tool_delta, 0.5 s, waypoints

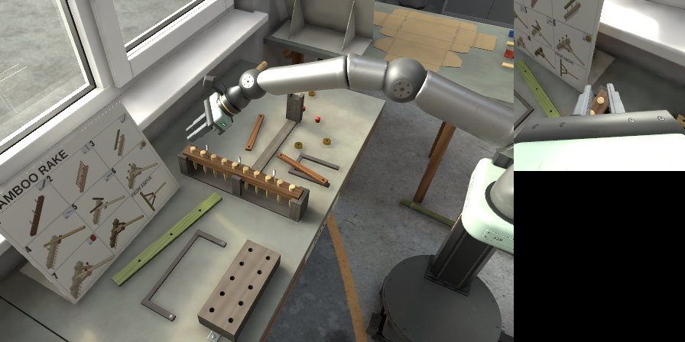R -180 726 845, -77 62 -15, -19 0 98, 25. Camera 878, 0 72 69, 100 0 0

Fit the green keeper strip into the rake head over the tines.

R500499500
